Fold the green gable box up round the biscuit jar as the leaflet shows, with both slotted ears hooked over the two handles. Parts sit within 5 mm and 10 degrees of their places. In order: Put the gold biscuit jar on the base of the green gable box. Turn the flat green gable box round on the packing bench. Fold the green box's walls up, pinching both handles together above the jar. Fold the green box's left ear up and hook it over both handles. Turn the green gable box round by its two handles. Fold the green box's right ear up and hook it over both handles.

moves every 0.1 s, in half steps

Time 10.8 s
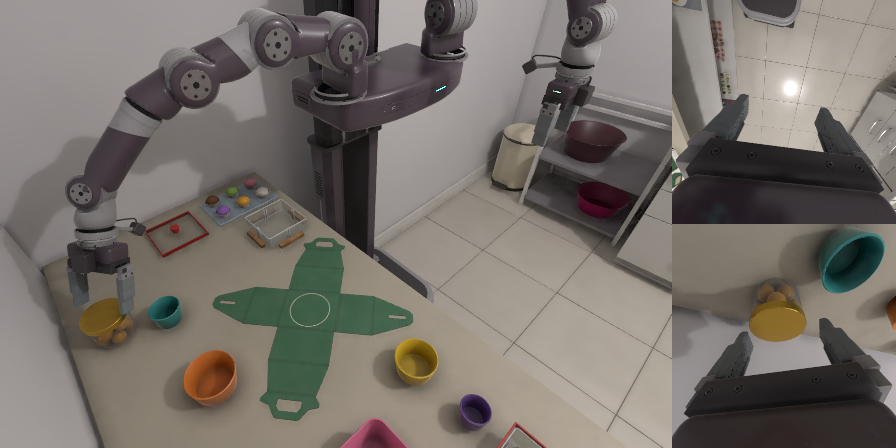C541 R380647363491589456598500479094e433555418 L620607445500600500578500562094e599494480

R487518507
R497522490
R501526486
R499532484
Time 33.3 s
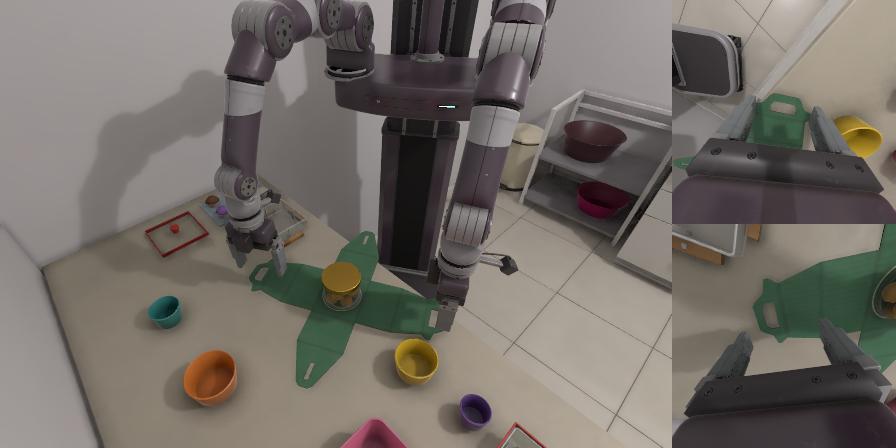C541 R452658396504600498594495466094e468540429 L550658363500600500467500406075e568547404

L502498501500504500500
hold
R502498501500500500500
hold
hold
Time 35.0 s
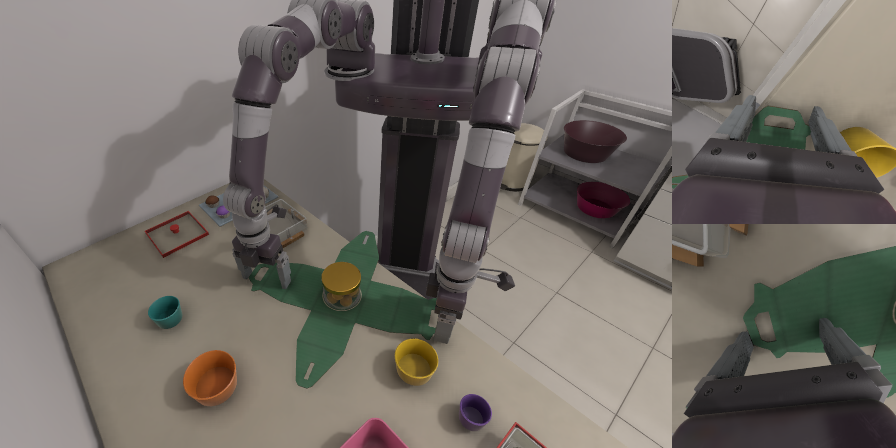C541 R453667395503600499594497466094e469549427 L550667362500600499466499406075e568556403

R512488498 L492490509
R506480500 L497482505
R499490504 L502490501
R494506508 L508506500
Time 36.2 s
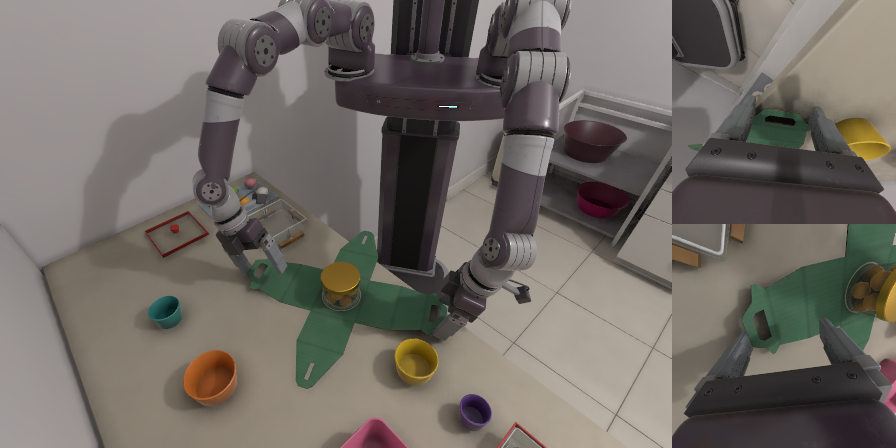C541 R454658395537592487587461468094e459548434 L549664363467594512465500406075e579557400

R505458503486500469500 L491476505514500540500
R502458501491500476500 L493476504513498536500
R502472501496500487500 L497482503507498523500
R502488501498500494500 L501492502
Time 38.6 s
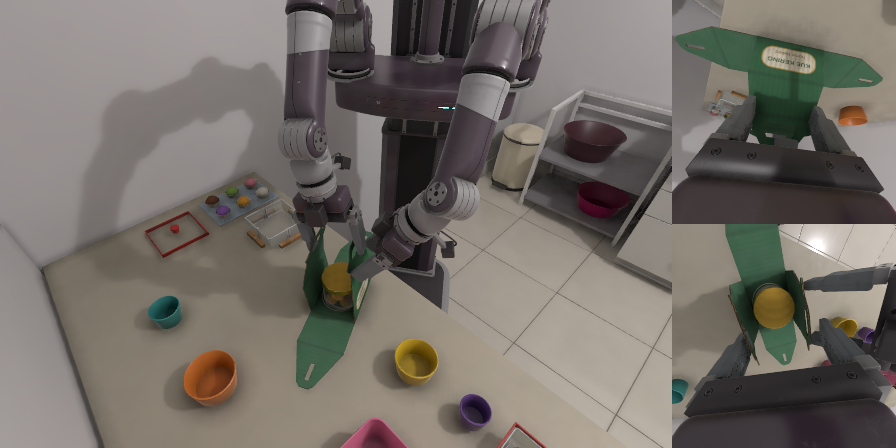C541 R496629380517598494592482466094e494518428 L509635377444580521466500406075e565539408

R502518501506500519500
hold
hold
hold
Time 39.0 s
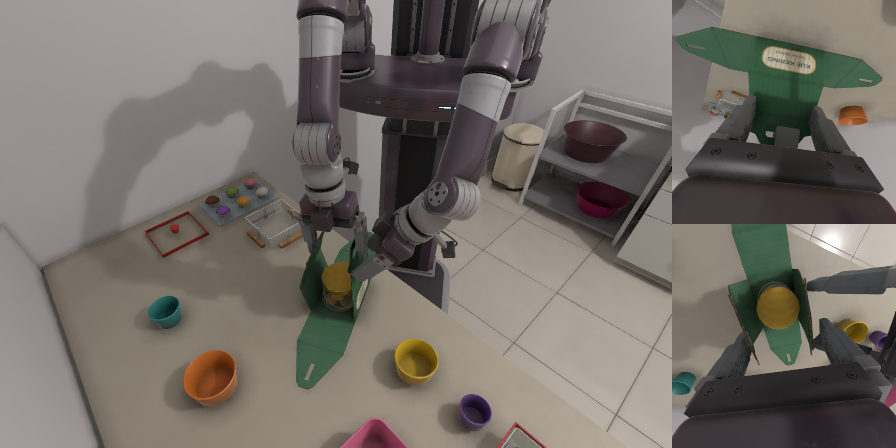C541 R496630380511599496593489466094e497520427 L509635377444580521466500406075e565539408

hold
hold
L527486492
R501500502500500500500 L554476484500500500492
R499506502505500511500 L584482481500496500500
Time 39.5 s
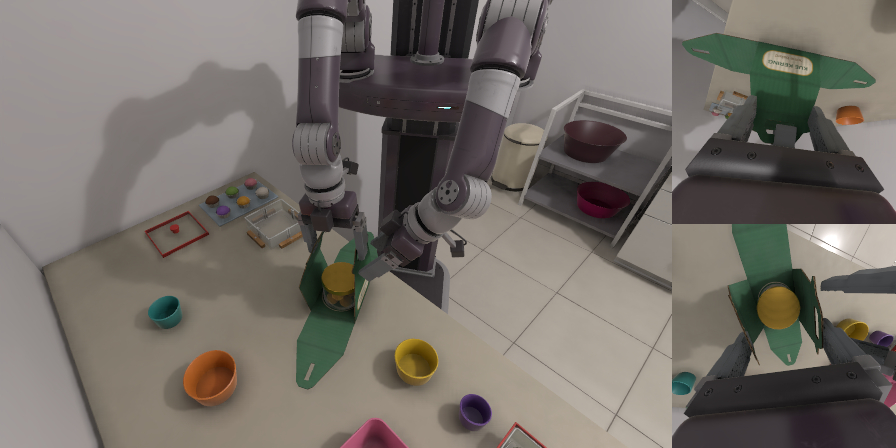C541 R496631380510599496593489466094e497520427 L514633375444580521466500406067e568537407

R497510503508500520466 L602498486500492500484
R496510501505500517500 L606528497499484498500
R498506501500500508490 L597556510499480496483
R499504502498498501480 L591572518499478496500
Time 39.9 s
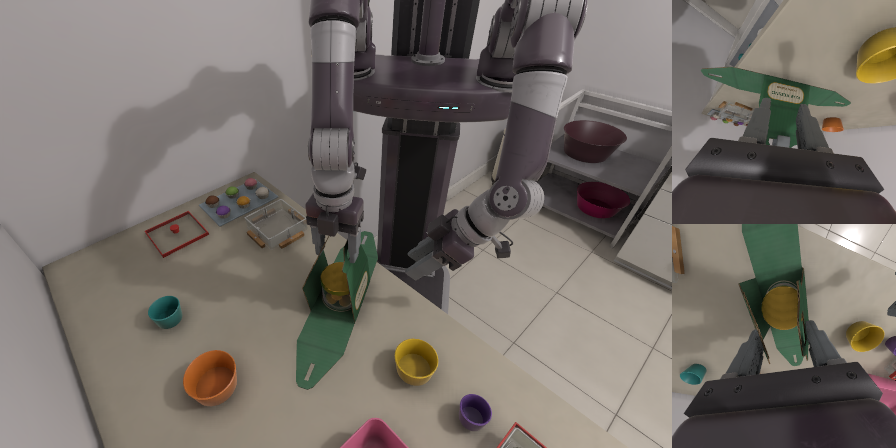C541 R495632380500600500594500466060e500522425 L533636374442580516474500403037e580536406

R499506502499498498460 L587576520499476496486
R499510502499500498490 L583570519499478496500
R498510501500500500485 L574562517499480496493
R499510502 L558548514499484498500
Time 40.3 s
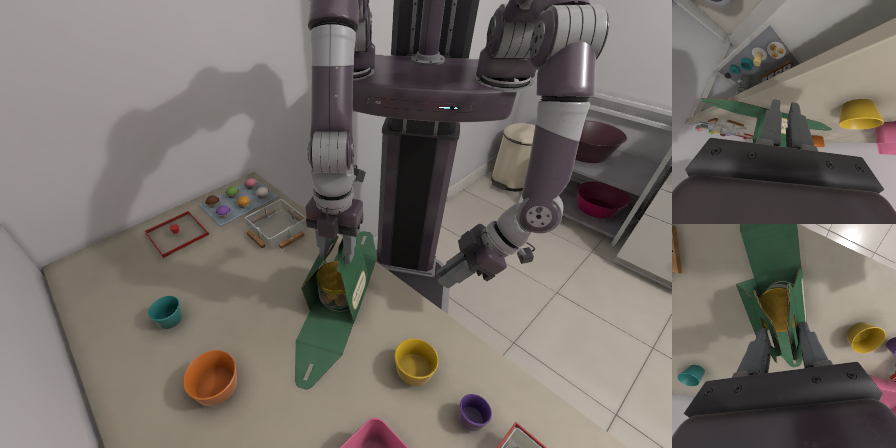C541 R495634380500600500594500466026e500523425 L553653378442581505491500400013e590543406

R499510502500500500480 L540534509499488498500
L521518506
R499506502
hold
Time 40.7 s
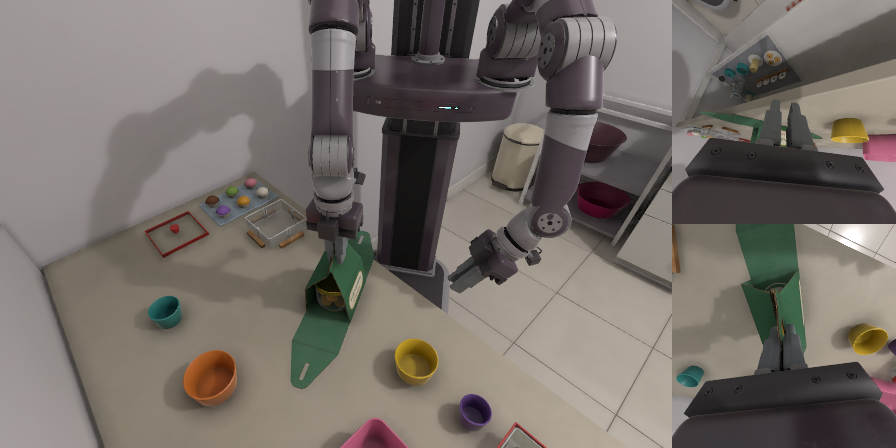C541 R495635380500600500594500466008e500524424 L558657379442582502497500400013e594547406

R501504502499500498497
hold
hold
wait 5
R499502502500500500529
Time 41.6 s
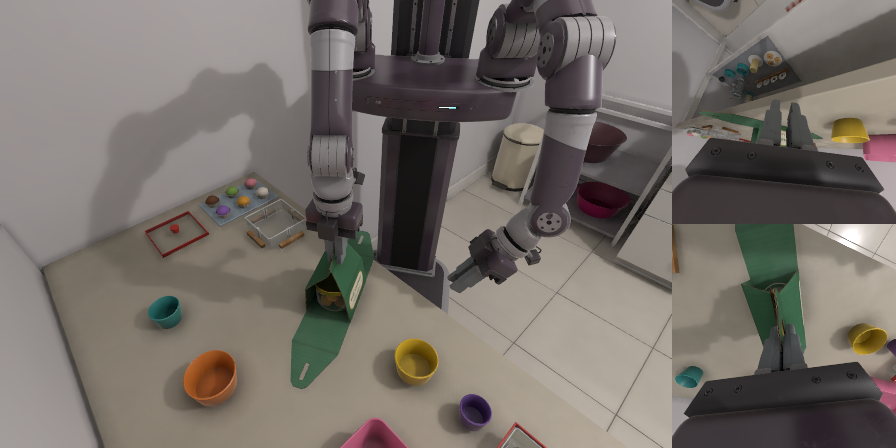C541 R495635380500600500594500466007e500524424 L558657379443582502497500400013e594547406

R499500502500500500533
R490500503
R484500503498502501500 L499498502
R486500502
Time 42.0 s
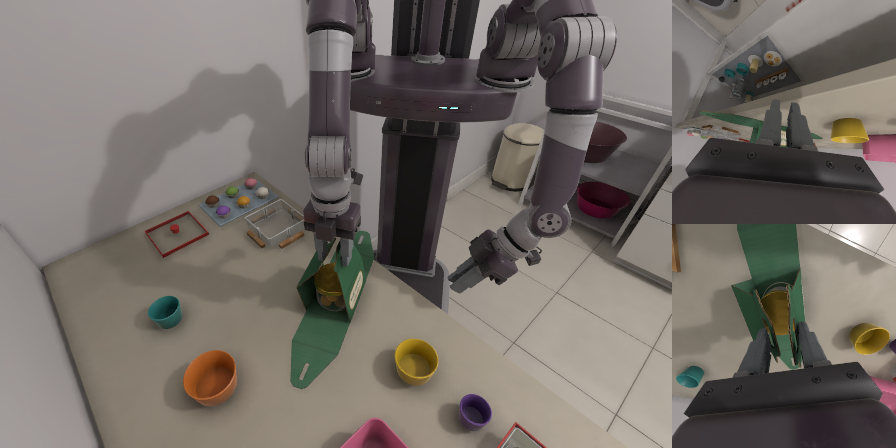C541 R494635380500600500594500466040e499524424 L558657379443582502497500400013e594547406

R492502502
hold
hold
hold
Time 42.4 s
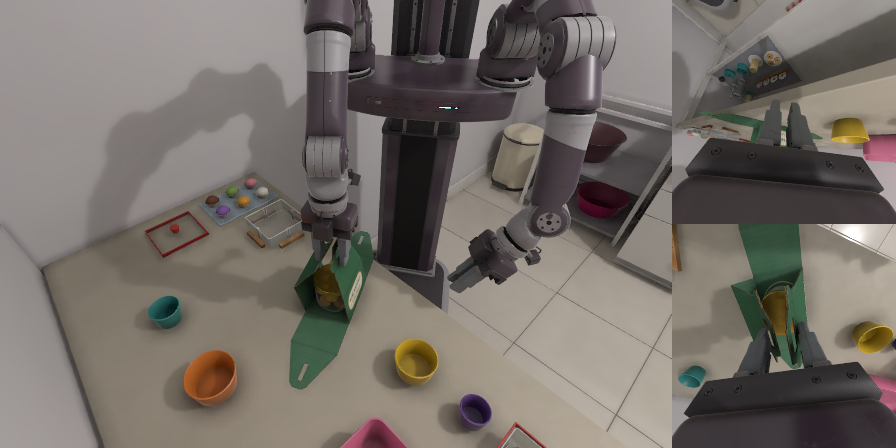C541 R493635380500600500594500466040e499524424 L558657379443582502497500400013e594547406

R496498501499500496532
R494496500498500492500
R496494499496500493500
R498496499496500493500
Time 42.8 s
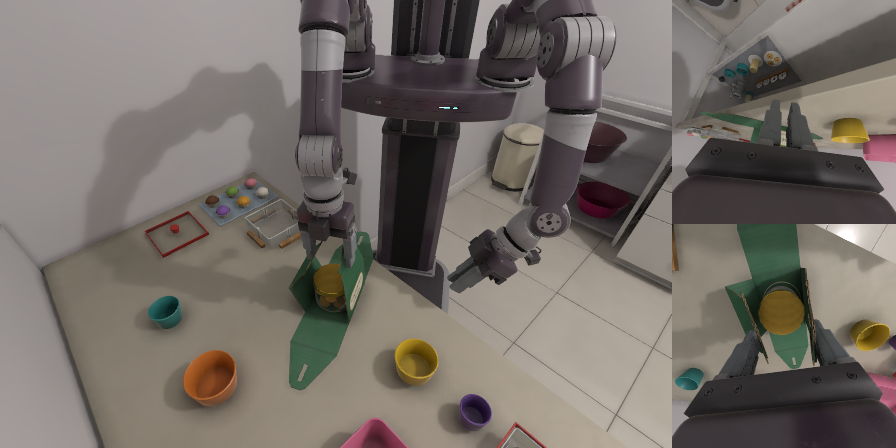C541 R492635380504600498594496466072e497524425 L558657379443582502497500400013e594547406

hold
hold
hold
R498498501505500511522
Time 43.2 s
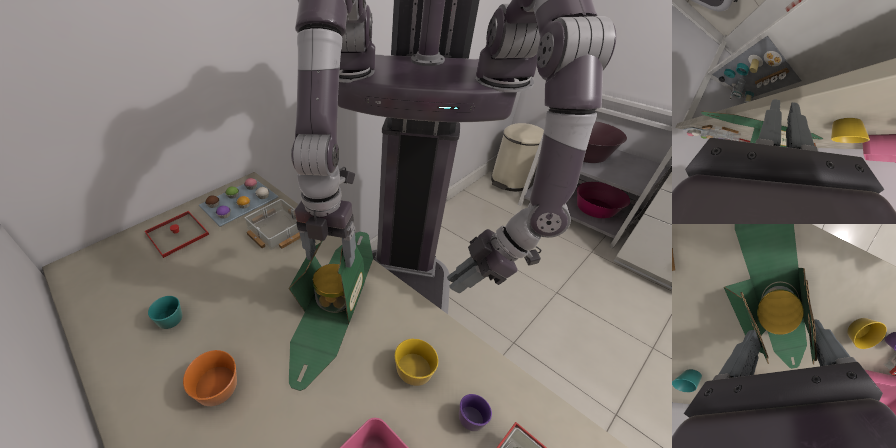C541 R492635379505600498594494465072e496523425 L558657379443582502497500400013e594547406

R496496499509498522500
R492496500508498527500
R489498503505500524500
R491506505504500513500
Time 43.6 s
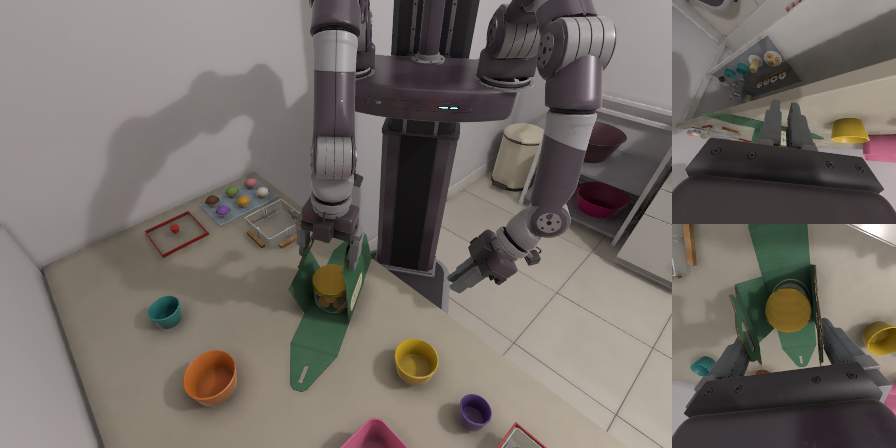C541 R491634379491600503594510466094e501525424 L558657379443582502497500400013e594547406

R495512504502500506500
R499512502
R501510502
hold
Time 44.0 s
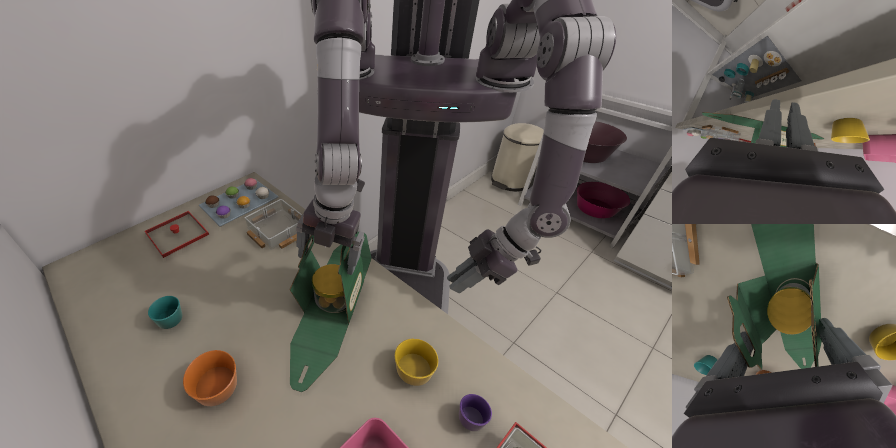C541 R490637379487599504593514466094e502527423 L558657379443582502497500400013e594547406

hold
hold
R501494502496498487500
R502488499492496473493
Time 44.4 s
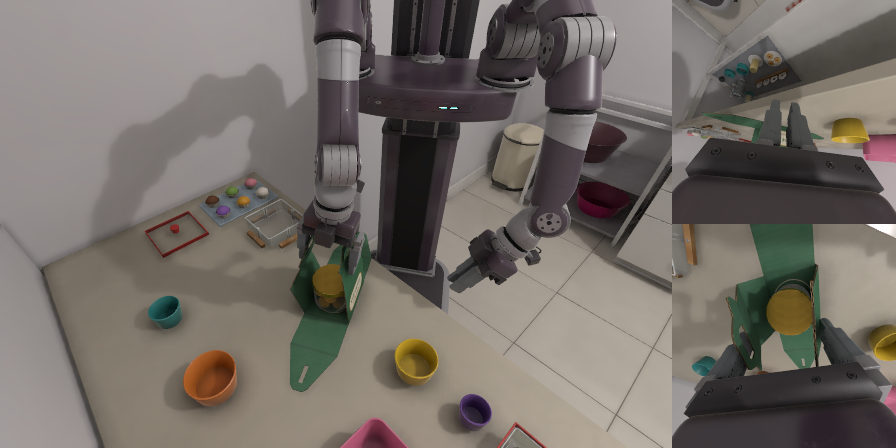C541 R490637379490599504594511467094e501527423 L558657379443582502497500400013e594547406

R502484499489496470500
R504486499490498474483
R504494499492500481500
R504502499497500490490
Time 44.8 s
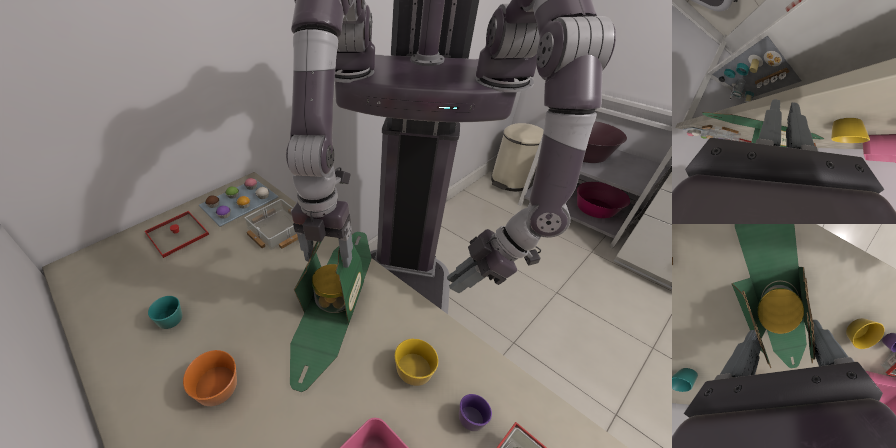C541 R491635379508600497594491468070e495524425 L558657379443582502497500400013e594547406

R502506501499500498490
R501506502501500502490
R499504502501500504490
R499502502501500504490
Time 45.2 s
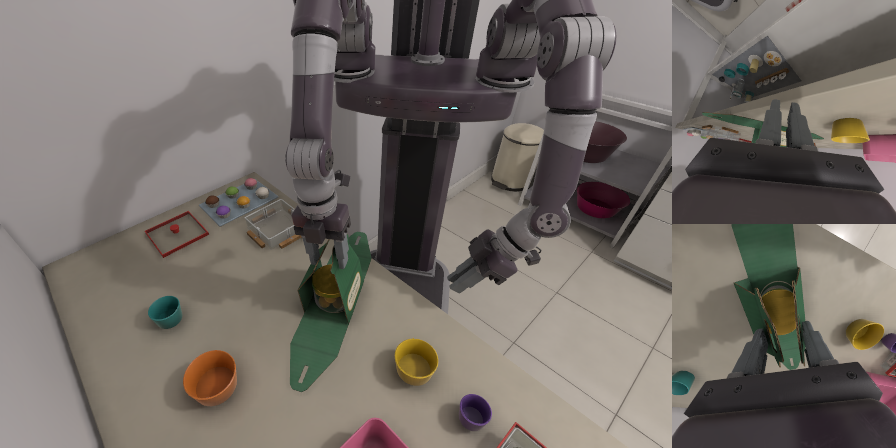C541 R491636379508600497594492468050e495525424 L558657379443582502497500400013e594547406

R501500502501500504490
R501500502501500502490
hold
hold
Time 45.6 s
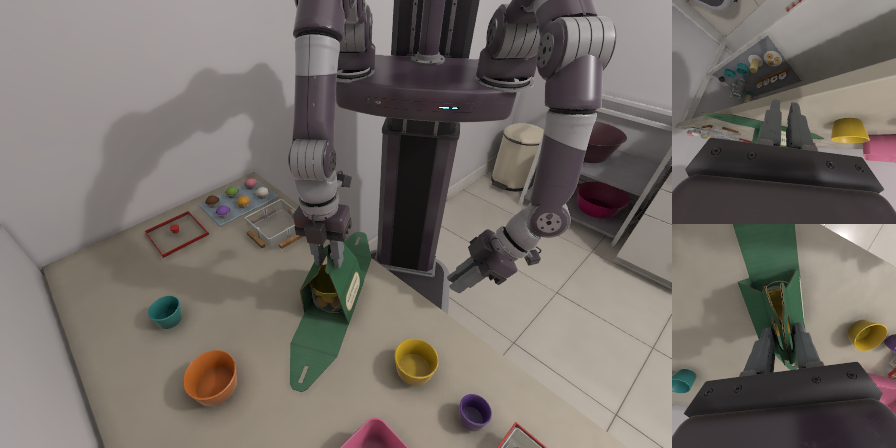C541 R491636379506600498595493468030e495525424 L558657379443582502497500400013e594547406

R501498504501500502492
R501500504501500504490
R501500502501500504492
R499500502502500506490
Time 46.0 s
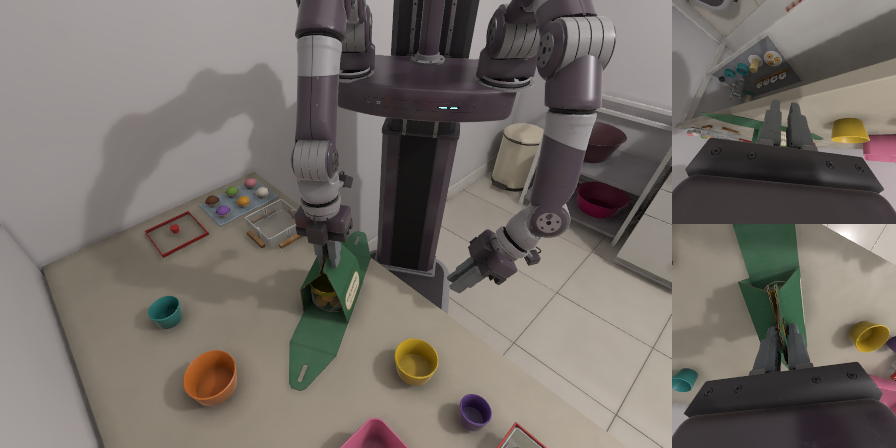C541 R492637379505600499595495468016e496526424 L558657379443582502497500400013e594547406

R499500502502500506500
R499500502502500506500
R499502502
R501504502501500504500
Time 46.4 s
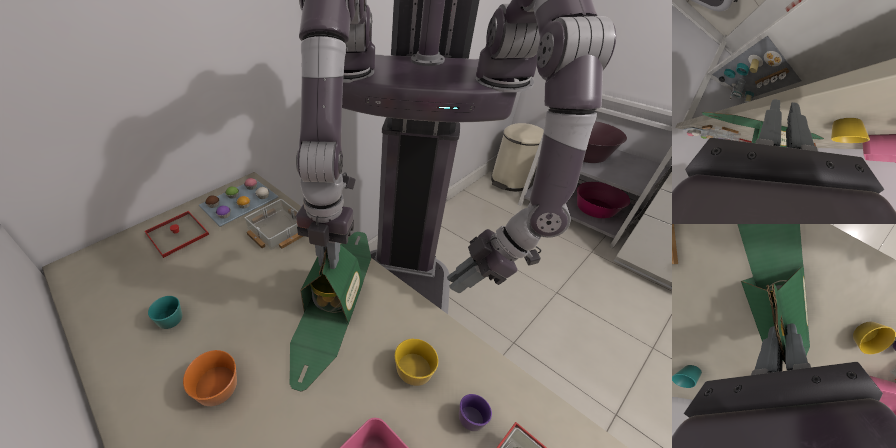C541 R491637379501600500595499468012e497526424 L558657379443582502497500400013e594547406

R501506502
R501506502
R501506502500500500497
R501504502500500500509
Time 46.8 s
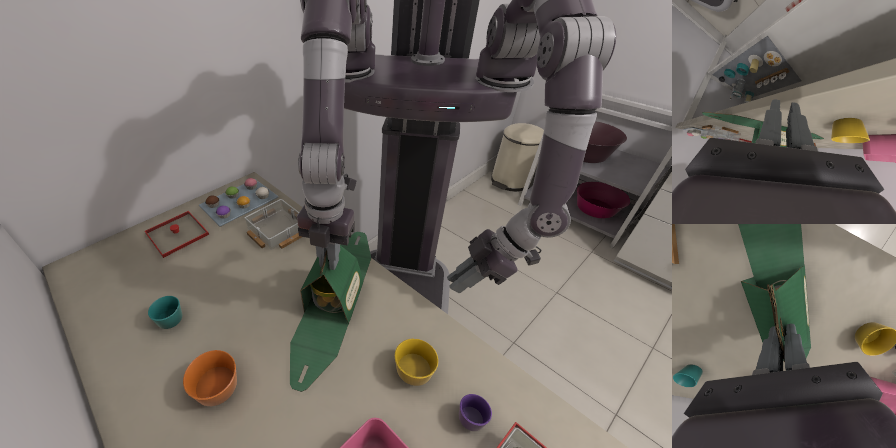C541 R491638379500600500595500468009e498527423 L558657379443582502497500400013e594547406

hold
hold
hold
hold
R499498502
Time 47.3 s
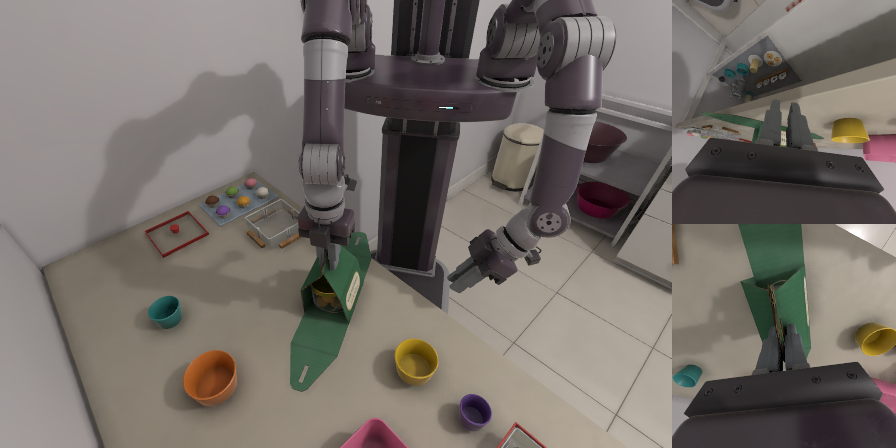C541 R491638379500600500595501468011e498527423 L558657379443582502497500400013e594547406

hold
hold
hold
hold
R497498503501500504500
